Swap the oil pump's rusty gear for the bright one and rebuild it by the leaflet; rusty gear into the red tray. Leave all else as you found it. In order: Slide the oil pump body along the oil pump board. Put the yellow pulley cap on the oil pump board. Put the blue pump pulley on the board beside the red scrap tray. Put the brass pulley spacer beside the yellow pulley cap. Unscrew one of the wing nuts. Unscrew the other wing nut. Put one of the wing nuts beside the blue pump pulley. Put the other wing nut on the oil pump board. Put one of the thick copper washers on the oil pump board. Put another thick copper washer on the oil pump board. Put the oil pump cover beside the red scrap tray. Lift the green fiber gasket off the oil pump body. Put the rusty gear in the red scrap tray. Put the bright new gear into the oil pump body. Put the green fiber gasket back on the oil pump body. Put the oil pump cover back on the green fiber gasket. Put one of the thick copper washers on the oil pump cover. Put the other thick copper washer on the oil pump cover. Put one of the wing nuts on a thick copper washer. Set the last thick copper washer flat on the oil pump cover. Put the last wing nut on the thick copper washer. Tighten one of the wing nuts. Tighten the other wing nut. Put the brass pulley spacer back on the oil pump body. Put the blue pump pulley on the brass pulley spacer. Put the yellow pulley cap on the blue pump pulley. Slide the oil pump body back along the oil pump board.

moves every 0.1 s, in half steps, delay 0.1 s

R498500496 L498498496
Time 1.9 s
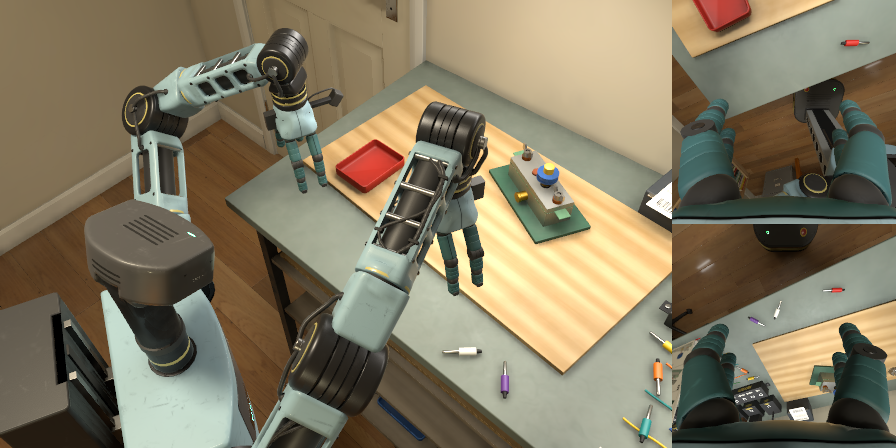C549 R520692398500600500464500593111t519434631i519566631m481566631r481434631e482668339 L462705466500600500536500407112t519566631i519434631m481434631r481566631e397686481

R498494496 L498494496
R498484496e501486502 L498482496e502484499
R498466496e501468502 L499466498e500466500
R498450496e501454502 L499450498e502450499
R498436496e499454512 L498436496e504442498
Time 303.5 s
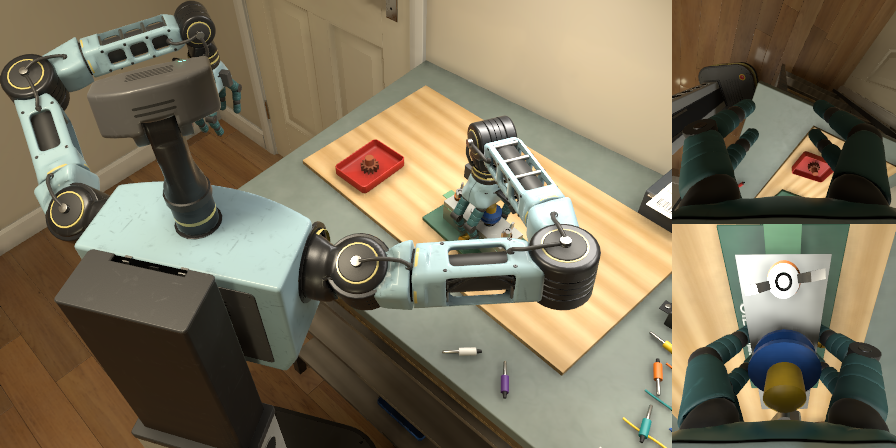C549 R546749460500600500418500443051t518467630i519534631m481534631r481467631e558688384 L416718517500600500538500592059t519538631i519462631m481462630r481537631e347668482

R504470503502502499500
R521468514502508499500
R536468526502512499500
R549470538501516497500
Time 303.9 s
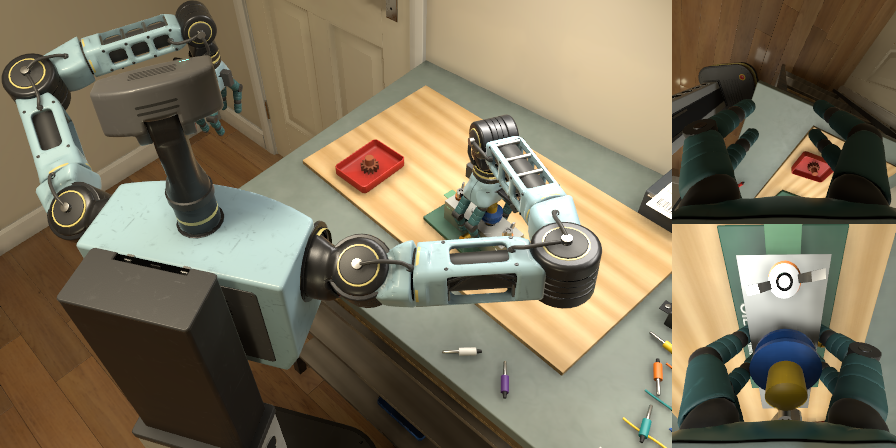C549 R548749461499600499417499444051t518467630i519534631m481534631r481467631e558687385 L416718518500600500538501592059t519538631i519462631m481462630r481537631e347668482

R553470542501516497500
R551470542501516497500
R552470541502516499500
R551470539502518499500
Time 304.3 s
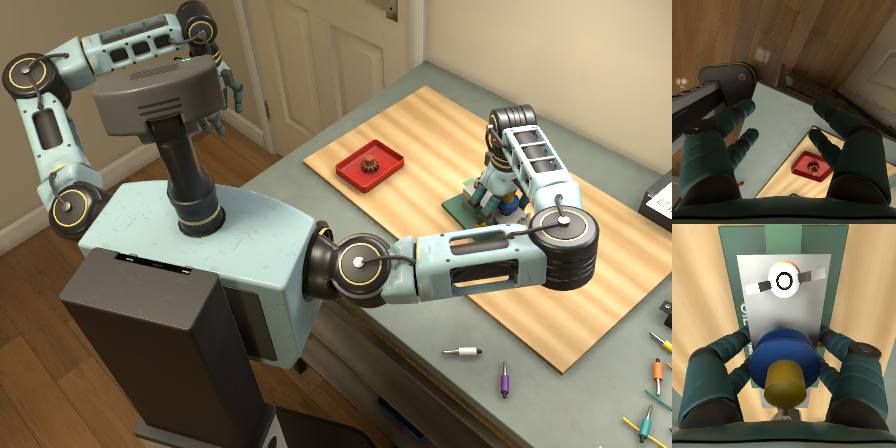C549 R557749467499600499412499452051t518467630i519534631m481534631r481467631e558685391 L416718518500600500538501592059t519538631i519462631m481462630r481537631e347668482

R551470539504518498500
R551472539503516496500
R550448540501516497500
R551448539501516497500
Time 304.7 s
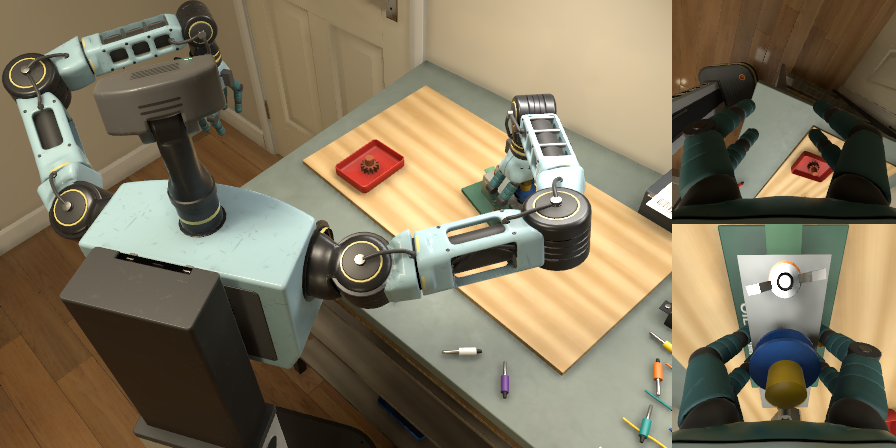C549 R567749475499600499408499461051t518467630i519534631m481534631r481467631e557683399 L416718518500600500538501592059t519538631i519462631m481462630r481537631e347668482

R549452538504516498500
R543468532503516496500
R534472527503514496500
R519478515
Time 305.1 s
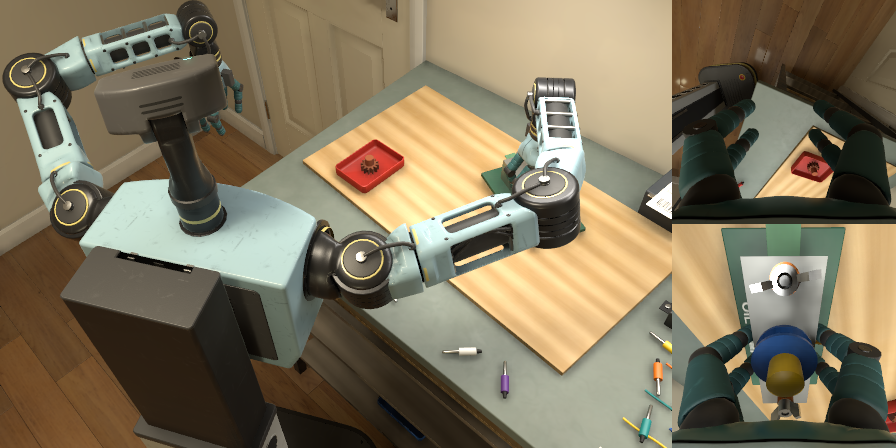C549 R577746482499600499405499470050t518467630i519534631m481534631r481467631e555682407 L416718518499600500538501592059t519538631i519462631m481462630r481537631e347668482

R505484506
R496488497
R493508495t500525493i500461486m500461486r500538486
R493510495500500500500t500509499i500486498m500486498r500514498
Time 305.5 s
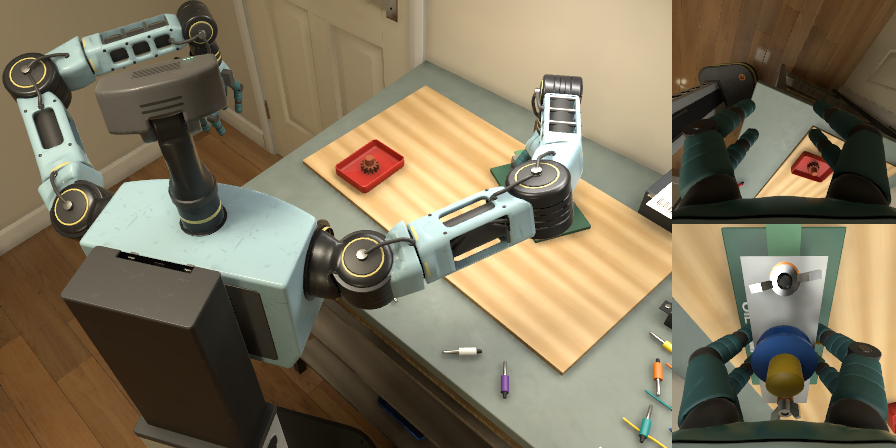C549 R580747485500600500403500474050t518467630i519534631m481534631r481467631e554683411 L416718518500600500538501592059t519538631i519462631m481462630r481537631e347668482

Rt500499500i500501500m500501500r500499500
Rt500498500i500504500m500504500r500498500
Rt500497500i500506500m500506500r500497500
Rt500490500i500513500m500513500r500489499
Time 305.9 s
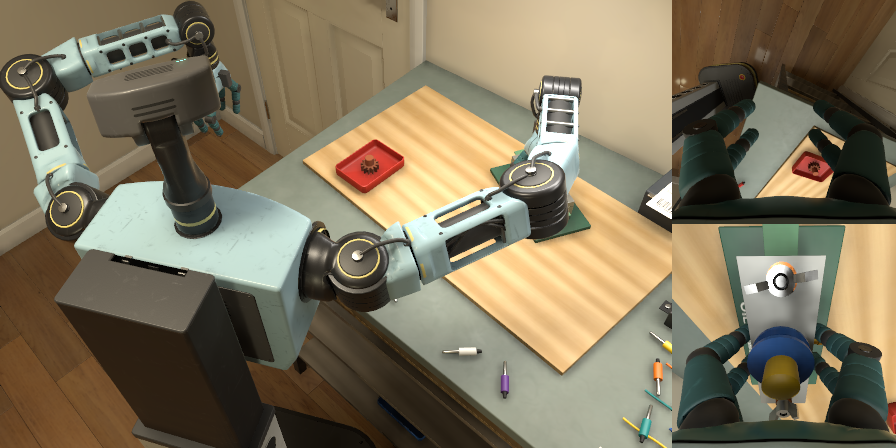C549 R580748485500600501403500474057t518463630i519536631m481536631r481463632e553683413 L415718517500600500538500592059t519538631i519462631m481462630r481537631e347668482

Rt500488500i500510500m500510500r500488499
Rt500492501i500506500m500506500r500492500
Rt500499501r500498500
Rt500502500r500501500
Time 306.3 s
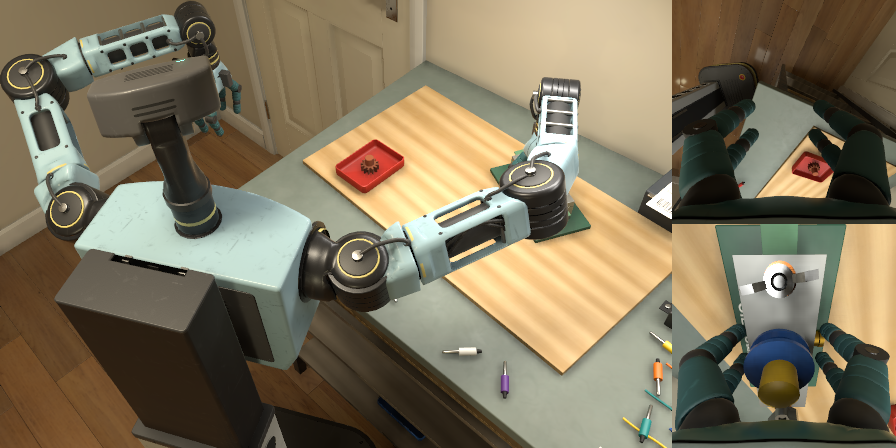C549 R579749484500600500403500474077t518452631i519546631m481546631r481453631e553684413 L415718517500600500538500592059t519538631i519462631m481462630r481537631e347668482

R498496496
R498484496
R498468496
R499442498e495476503
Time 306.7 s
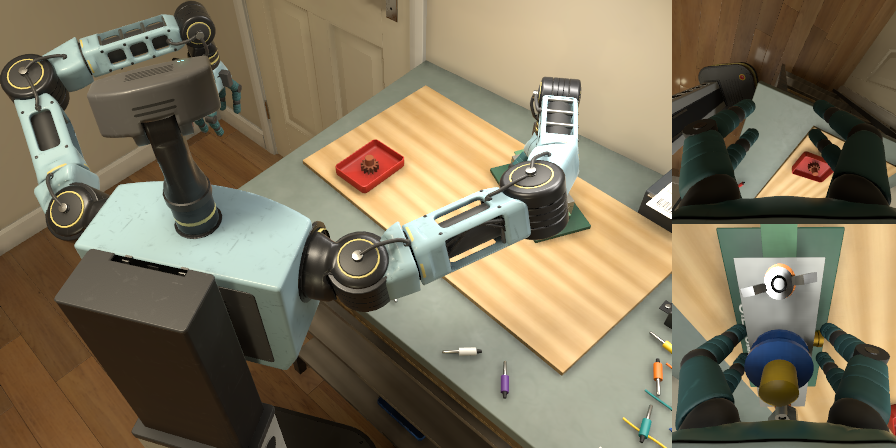C549 R580748484500600500403500474075t518454631i519546631m481546632r481453631e553683412 L416718517500600500538500592059t519538631i519462631m481462630r481537631e347668482

R497420499
R497404499
R496402497
R498418496
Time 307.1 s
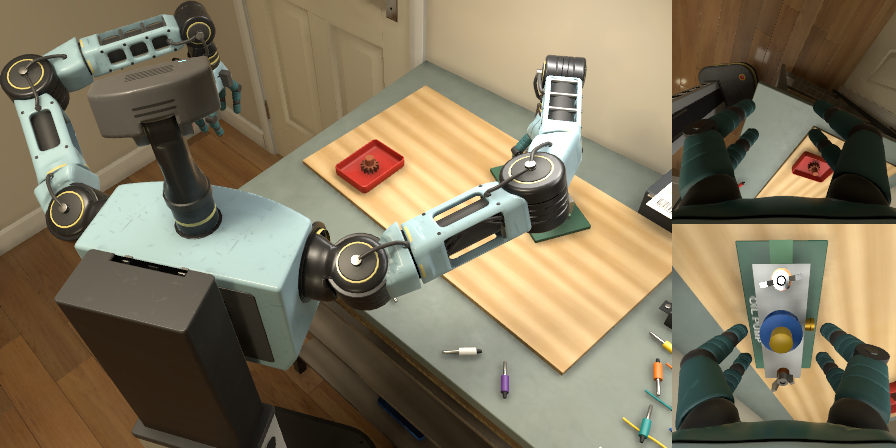C549 R580735484500600500403500474075t518454631i519546631m481546632r481454631e553679412 L416718517500600500538500592059t519538631i519462631m481462630r481537631e347668482

R499440498
R497466499
R497482499
hold
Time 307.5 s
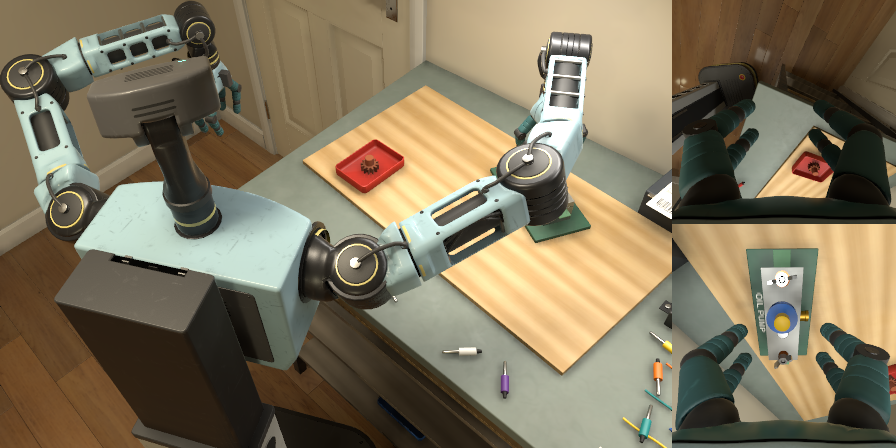C549 R580725484500600500403500474075t518454631i519546631m481546632r481454631e552675412 L416718517500600500538500592059t519538631i519462631m481462630r481537631e347668482

hold
hold
R504494487
R510486472
R524472445
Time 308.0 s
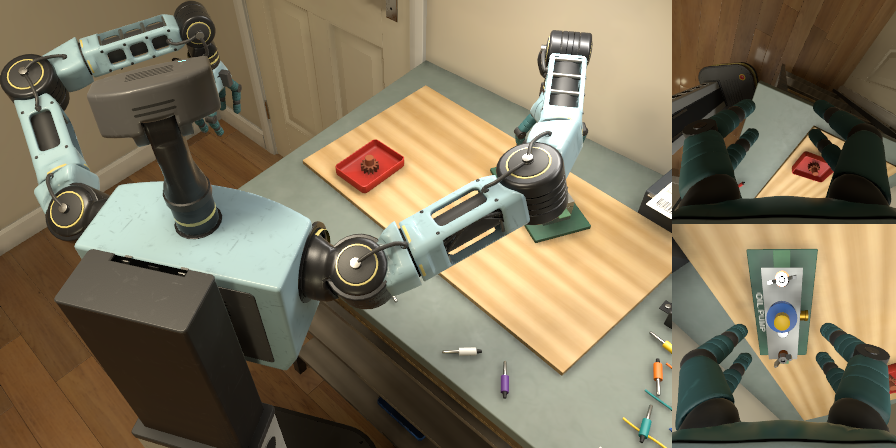C549 R580725483500600500403500474075t518454631i519546631m481546632r481454631e552675411 L415718517500600500538500592059t519538631i519462631m481462630r481537631e347668482

R535460424
R544452410
R545452407
R537460423
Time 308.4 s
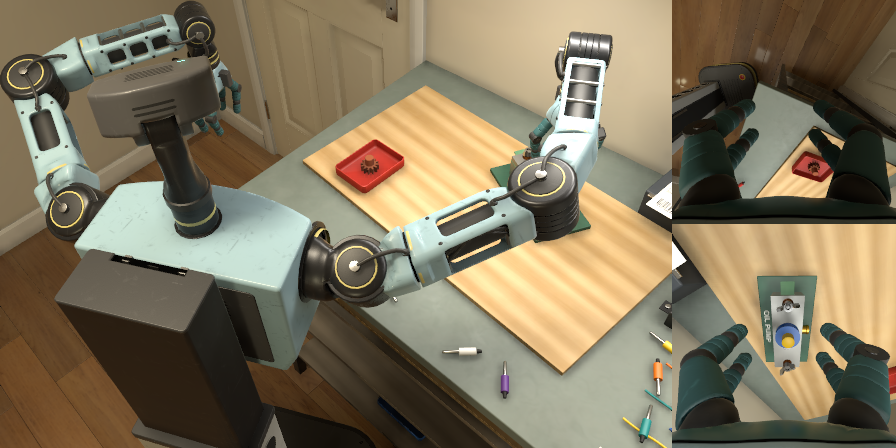C549 R585719473500600500403500474075t518454631i519546631m481546632r481454631e554675403 L416718517500600500538500592059t519538631i519462631m481462630r481537631e347668482

R525472444
R511484469
hold
hold
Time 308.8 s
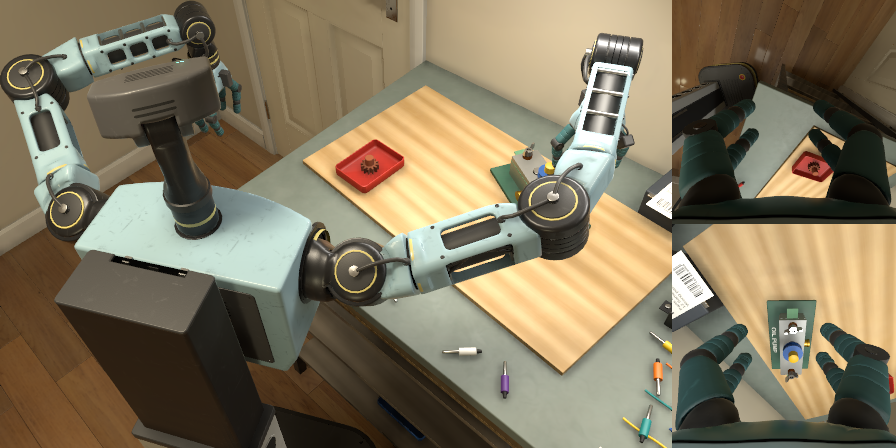C549 R591714463500600500403500474075t518454631i519546631m481546632r481454631e556676396 L416718517500600500538500592059t519538631i519462631m481462630r481537631e347668482

R498498496
hold
hold
hold
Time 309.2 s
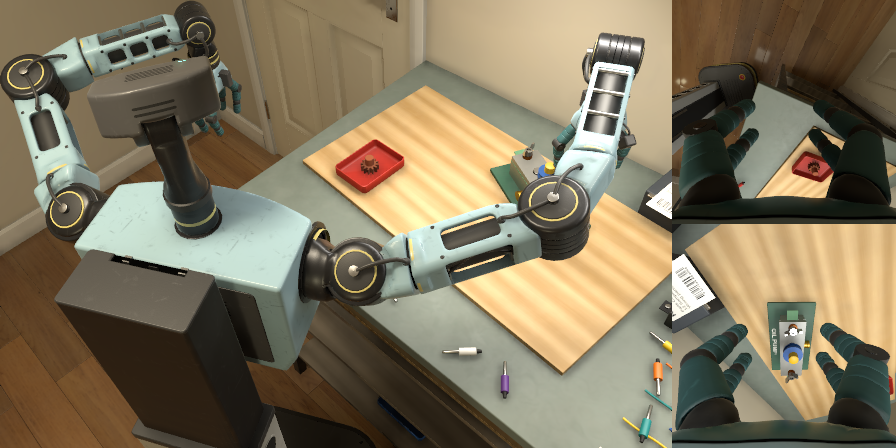C549 R591714462500600500403500474075t518454631i519546631m481546632r481454631e556676396 L416718517500600500538500592059t519538631i519462631m481462630r481537631e347668482

hold
hold
hold
hold
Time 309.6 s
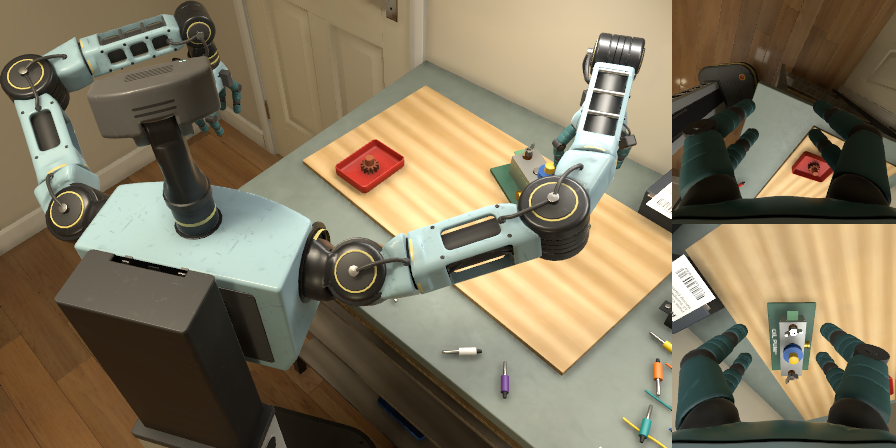C549 R591714462500600500403500474075t518454631i519546631m481546632r481454631e556676396 L416718517500600500538500592059t519538631i519462631m481462630r481537631e347668482

done
